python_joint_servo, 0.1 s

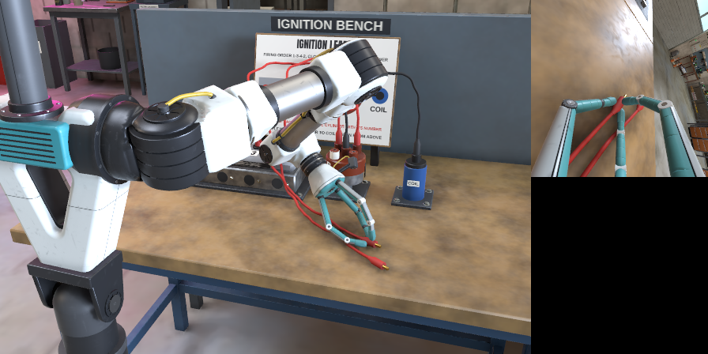R joints 102 33 -138 99 93 -101 -120, 464 -424 14, -39 -71 -59, -90 16 40, 14, tips 0 -13 198, 10 6 197, -11 10 198. Torso joints 366. Base. Camera -615 -610 699, 84 34 -43, 36 -93 -4
arm.servo_j([1.775, 0.581, -2.409, 1.727, 1.616, -1.763, -2.089])
arm.gripper.move(0.014)
arm.move_thumb(0.000, -0.013, 0.198)
arm.move_index(0.010, 0.006, 0.197)
arm.move_middle(-0.011, 0.010, 0.198)
torso.move(0.366)
base.move(0.000, 0.000, 0.000)

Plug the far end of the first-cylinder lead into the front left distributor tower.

arm.servo_j([1.771, 0.583, -2.411, 1.727, 1.615, -1.759, -2.091])
arm.gripper.move(0.000)
arm.move_thumb(0.000, -0.015, 0.198)
arm.move_index(0.011, 0.006, 0.198)
arm.move_middle(-0.013, 0.007, 0.198)
